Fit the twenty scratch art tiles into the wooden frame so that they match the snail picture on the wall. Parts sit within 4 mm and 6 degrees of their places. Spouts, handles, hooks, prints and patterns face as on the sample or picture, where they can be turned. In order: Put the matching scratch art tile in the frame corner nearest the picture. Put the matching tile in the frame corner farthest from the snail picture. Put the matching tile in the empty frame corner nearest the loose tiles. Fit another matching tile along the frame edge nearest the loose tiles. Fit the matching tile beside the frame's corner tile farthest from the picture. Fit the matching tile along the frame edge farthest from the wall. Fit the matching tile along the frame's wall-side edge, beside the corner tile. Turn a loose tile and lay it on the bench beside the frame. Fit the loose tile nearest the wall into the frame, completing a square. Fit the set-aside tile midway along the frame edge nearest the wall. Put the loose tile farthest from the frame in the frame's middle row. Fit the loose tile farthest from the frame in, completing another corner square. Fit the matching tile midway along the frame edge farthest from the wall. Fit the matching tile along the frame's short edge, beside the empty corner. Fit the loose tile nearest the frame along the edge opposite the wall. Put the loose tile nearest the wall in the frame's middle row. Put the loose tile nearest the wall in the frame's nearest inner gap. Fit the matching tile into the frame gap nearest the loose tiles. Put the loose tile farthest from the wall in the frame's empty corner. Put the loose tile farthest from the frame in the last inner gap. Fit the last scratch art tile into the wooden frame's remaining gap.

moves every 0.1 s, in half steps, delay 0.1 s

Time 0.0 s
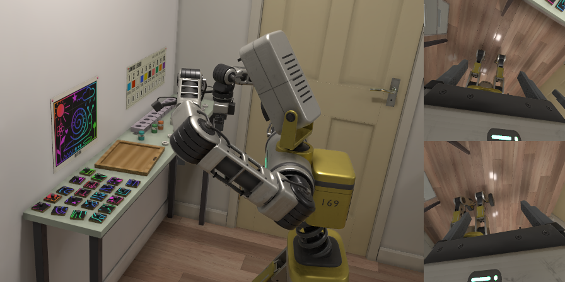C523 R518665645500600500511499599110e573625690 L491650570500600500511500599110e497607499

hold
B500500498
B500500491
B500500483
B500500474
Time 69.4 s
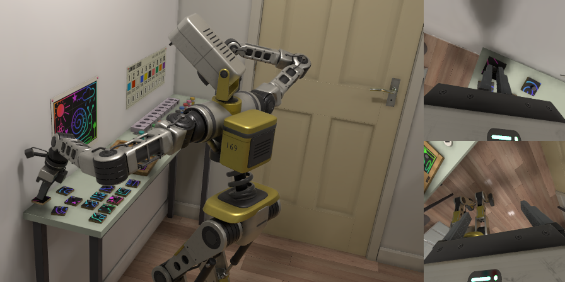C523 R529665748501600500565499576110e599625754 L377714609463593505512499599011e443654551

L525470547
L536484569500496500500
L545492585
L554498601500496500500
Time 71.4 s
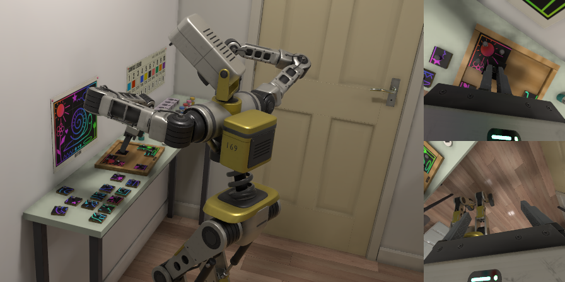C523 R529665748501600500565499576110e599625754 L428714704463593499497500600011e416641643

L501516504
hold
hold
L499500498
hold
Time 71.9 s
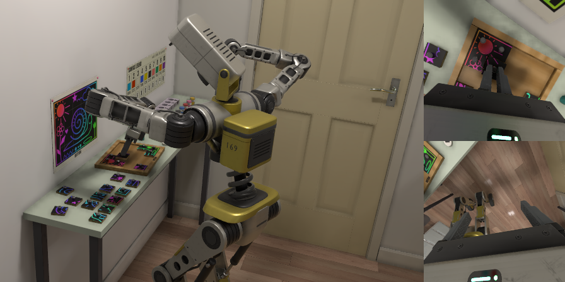C523 R529665748501600500565499576110e599625754 L428717705463593498497500600011e417643645

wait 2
L502500499
L504502501500498500500
L502506501
L500512500
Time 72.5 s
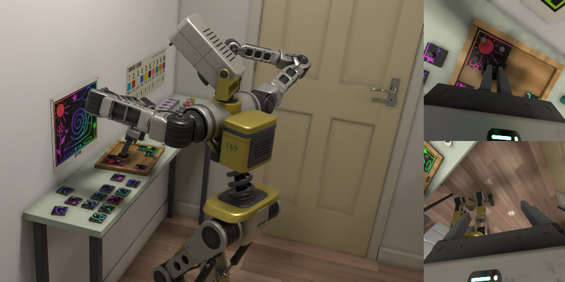C523 R529665748501600500565500576110e599625754 L428717705463593498496500600011e417644645

L497512497
L494510495
L497506497
L500504500501500502515
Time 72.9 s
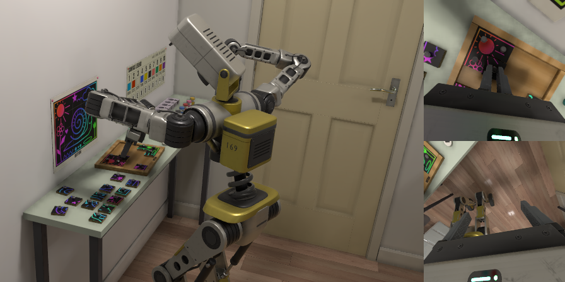C523 R529665748501600500565500576110e599625754 L428719705463593498496500600011e417645645

L500502500
L500502500500500500500
hold
L500496500
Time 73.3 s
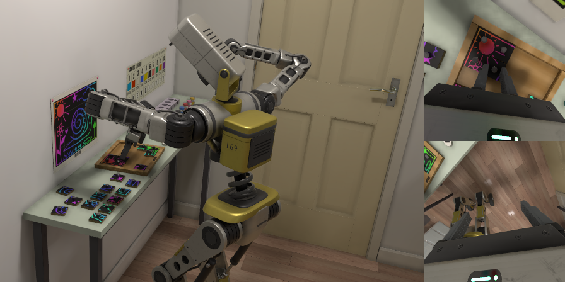C523 R529665748501600500565500576110e599625754 L428720705462593498496500600026e417645645

L499482498
L500468494499498498500
L500462479501490496500
L502464460501482491500
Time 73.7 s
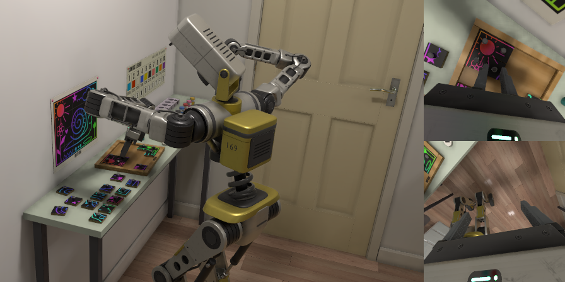C523 R529665748501600500565500576110e599625754 L428716704463593498495500600026e417643644

L502474432502470487500
L502486411503462482500
L504496403505458482500
L504504403505456482500
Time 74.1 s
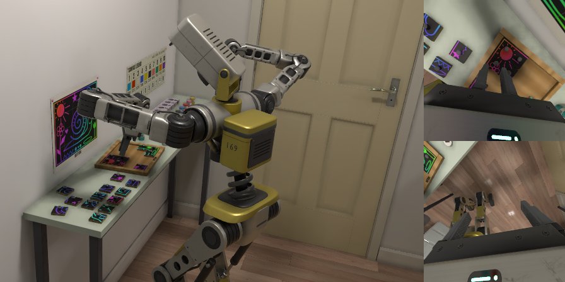C523 R529665748500600500565500576110e599625754 L428710690473596493475500597026e412641631

L504514417505462484500
L503526436505472488500
L502532458504482493500
L501532477501490496500
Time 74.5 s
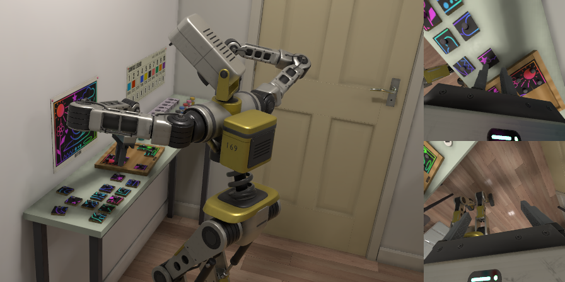C523 R529665748500600500565500576110e599625754 L429713672486599492449500586026e410644611

L501526489499496498500
L499516498e501502502
L500508500e499496502
hold
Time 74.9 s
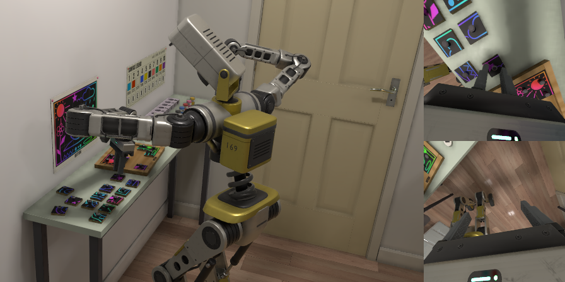C523 R529665748501600500565500576110e599626754 L429719669489599492445500583026e410647608

hold
L500502500
L501500502
L500512500
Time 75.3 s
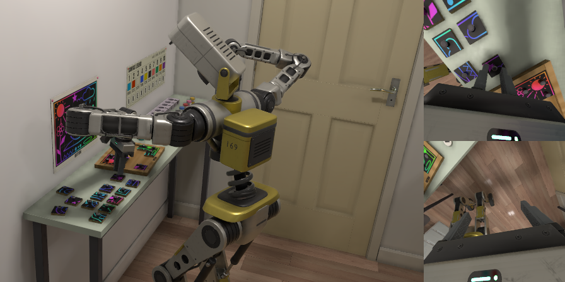C523 R529665748501600500565500576110e599625754 L429719669489599492445500583026e410646608

L500524500
L500520500
L499510502500500500474
hold
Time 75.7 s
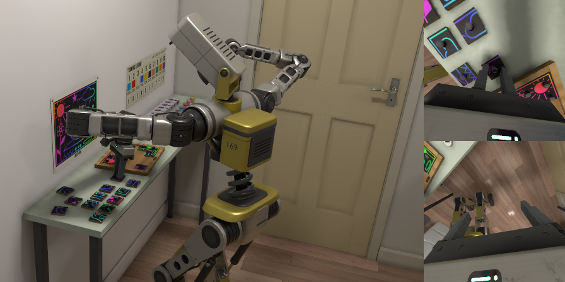C523 R529665748501600500565500576110e599625754 L429723669489599492445500584026e410648609

hold
hold
L500496500
L502480499
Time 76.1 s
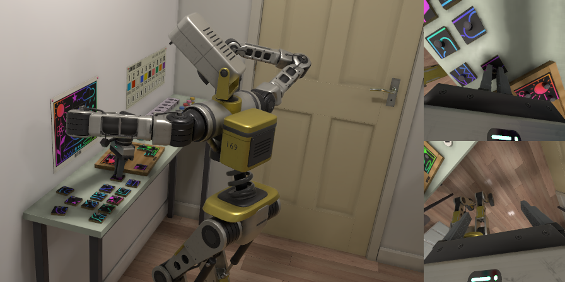C523 R529665748501600500565499576110e599625754 L429723669489599492445501584011e410648609

L500462500
L499448502501502502500
L499442509500508500500
L495452525500520500500
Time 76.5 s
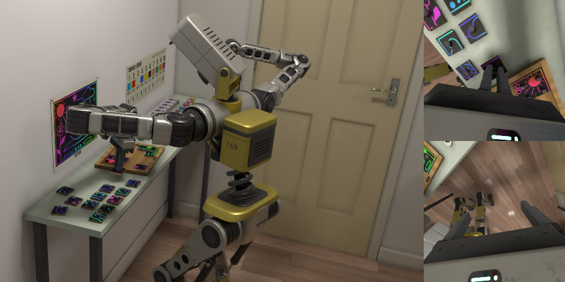C523 R529665748501600500565499576110e599625754 L429714670488599493446500584011e410645608

L491468540500536500500
L488482556500552500500
L486492571500564500500e503488549
L482498585500576500500
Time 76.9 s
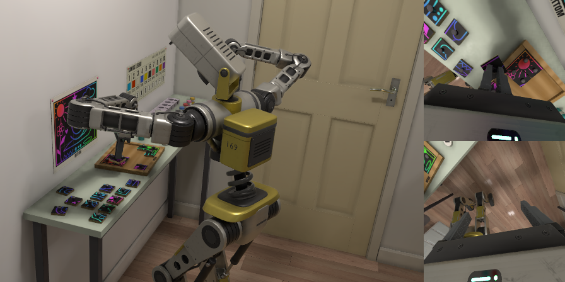C523 R529665748501600500565499576110e599625754 L427708680487599496475500597011e410642613

L481498594500584500500
L481500596502588499500
L481502594502588499500
L481504587501580502500
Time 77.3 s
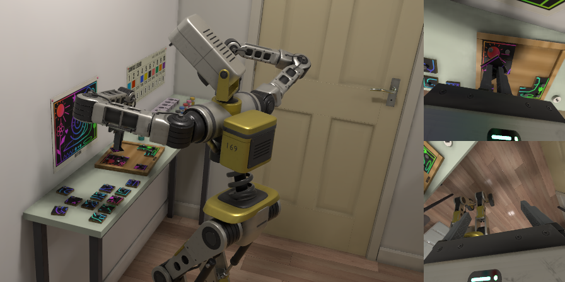C523 R529665748500600500565499576110e599625754 L423708700488599505537500593011e411642627

L484506576501568502500
L487516560502556501500
L491528545502542499500
L494534529500528500500
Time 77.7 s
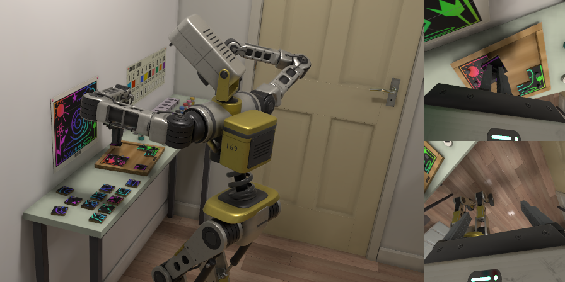C523 R529665748501600500565499576110e599625754 L419711716491599511578500563011e414646639

L496534516500516500500
L498526507
L500518500
L500508500
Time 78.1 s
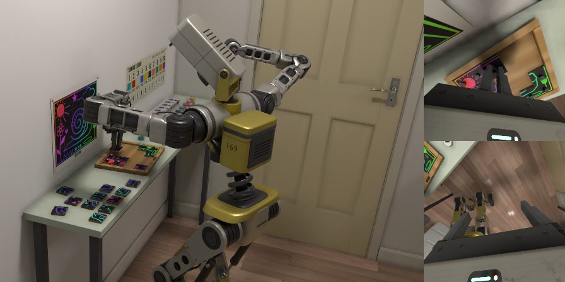C523 R529665748501600500565499576110e599625754 L419716718492599511582500557011e415649642

hold
L500500500
hold
L500500500501502502500
L501502498503504503500
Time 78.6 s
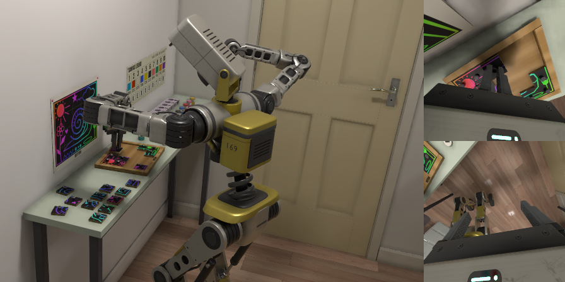C523 R529665748501600500565500576110e599625754 L419717718492599511582500557011e415650642

L501506498506504505500
L499510498505504503500
L500514500
L499512498
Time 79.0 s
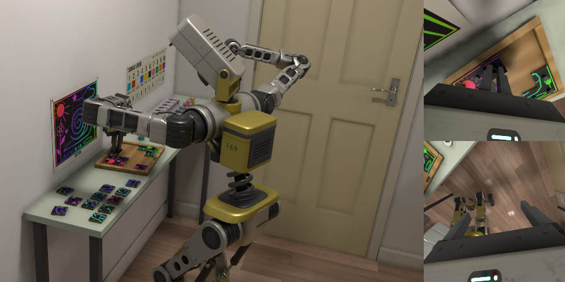C523 R529665748501600500565500576110e599625754 L419719718490598515584500555011e415650640

L497510497
L497508497
L498504499500500500515
hold
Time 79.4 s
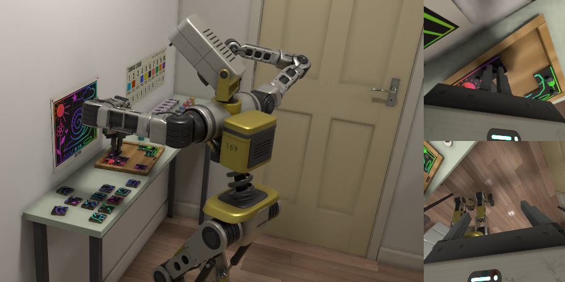C523 R529665748501600500565500576110e599625754 L419721718490598515584500555012e414651640

hold
hold
L500498500
L500482500
L499464496500498500500
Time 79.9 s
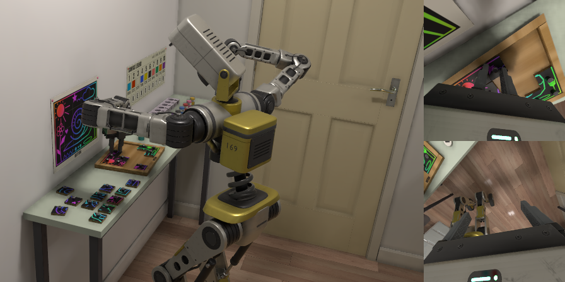C523 R529665748501600500565500576110e599625754 L419719717490598515584500555026e414650639

L496456480500494500500e494468479
L492460461498490499500
L485472438497484497500
L481484418497478497500
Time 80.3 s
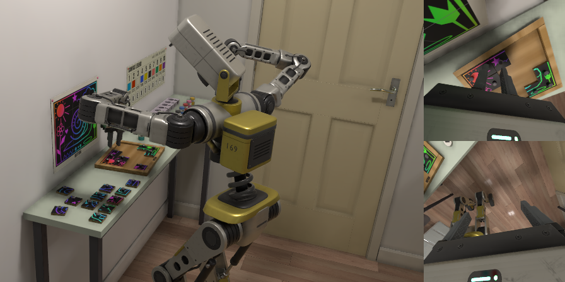C523 R529665748500600500565500576110e599625754 L417712711490599513581500559026e413646635

L475492399497472497500
L473498385497468497500
L471500377494468495500
L471500377494468495500
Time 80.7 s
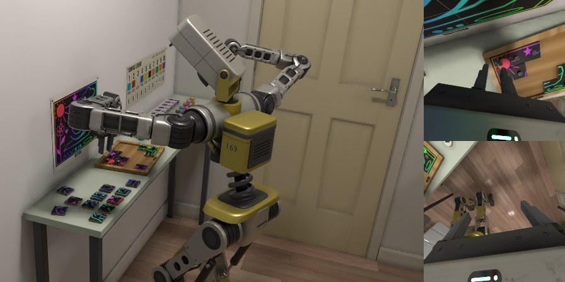C523 R529665748500600500565500576110e599625754 L412710688490599509566500575026e410644615

L471500379496468495500
L473500379496468495500e525504390
L471500379496466495500e534502393
L471502379496466495500
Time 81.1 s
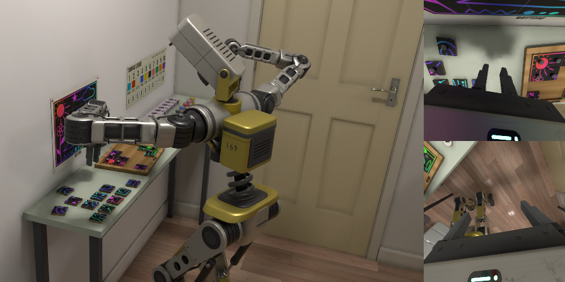C523 R529665748500600500565500576110e599625754 L406710661492600505545500589026e413645591

L471502377496468495500
L471500377498468494500
L471500379498468494500
L472500381498468494500
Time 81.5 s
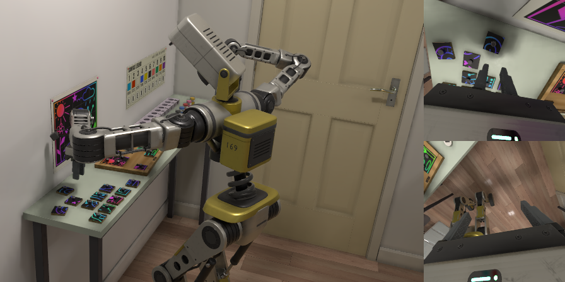C523 R529665748501600500565500576110e599625754 L399710635495600502522499598026e424648568

L475502391498470494500
L479506404499474496500
L481516424497480497500
L487526443498486499500
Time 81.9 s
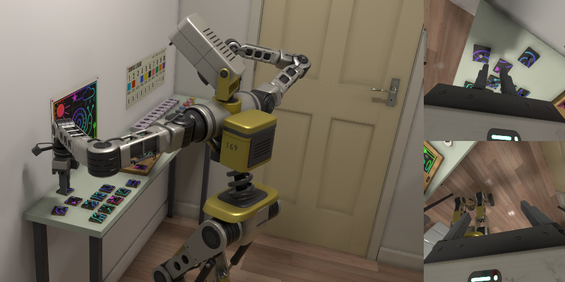C523 R529665748500600500565500576110e599625754 L394711612499600501500499600026e437651555

L491532463499490498500e516508491
L495532478e507508496
L498526492500498500500
L499516498
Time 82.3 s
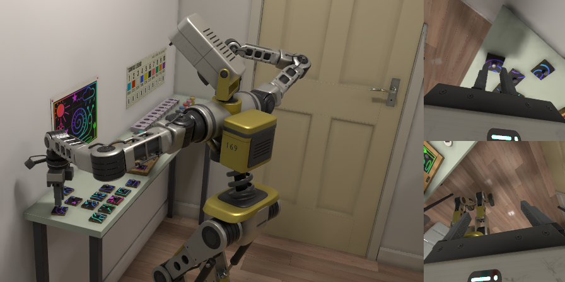C523 R529665748501600500565500576110e599625754 L392718605500600500494500600026e441652552

L500508500
hold
hold
hold
L500514500
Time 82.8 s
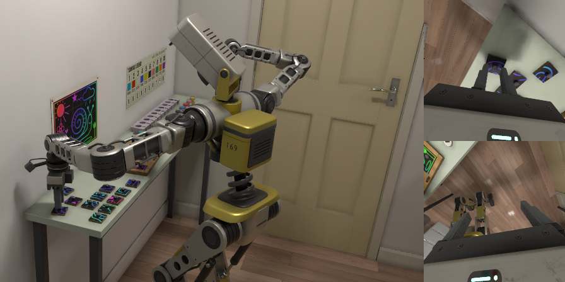C523 R529665748501600500565499576110e599625754 L392719604500600500494500600026e441652552

L500526500
L498520501
L500508500500500500474
L500502500
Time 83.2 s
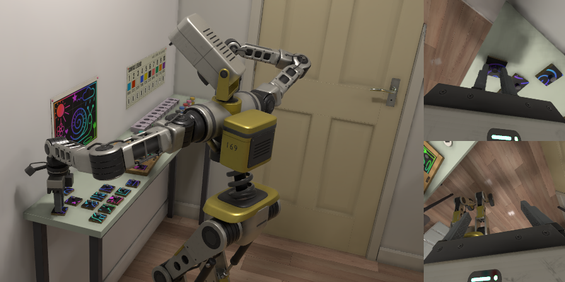C523 R529665748501600500565499576110e599625754 L392723605500600500494500600026e440652553

hold
hold
L500498500
L500482500
L501460502
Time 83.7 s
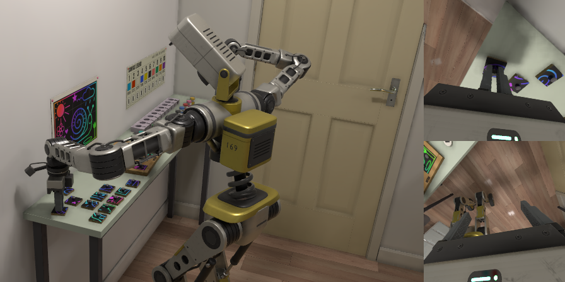C523 R529665748501600500565499576110e599625754 L392723605500600500494500600011e440652553

L502446506
L504442511
L510452526
L517468547500502500500
